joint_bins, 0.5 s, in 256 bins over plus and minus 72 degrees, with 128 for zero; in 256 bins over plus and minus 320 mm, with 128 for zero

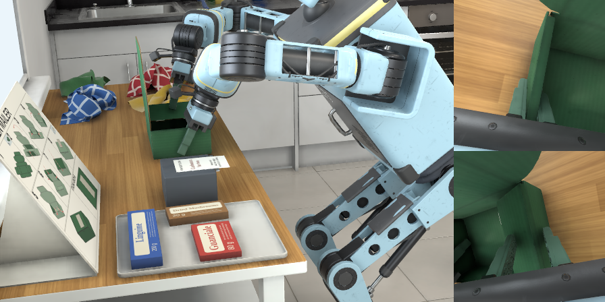R joints 142 61 -104 121 89 -60 65, 520 -216 74, 32 32 -89, -1 -94 -34, 41. L joints 140 14 -110 111 68 -74 102, 522 15 21, 47 0 -88, 0 -100 0, 9. Torso joints 257. Base. Camera 668 1635 570, -15 -93 -33, -98 18 -5

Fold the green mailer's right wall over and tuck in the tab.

128 113 116 139 86 111 157 44 128 128 128 128 128 128 128 19 128 128 128 128
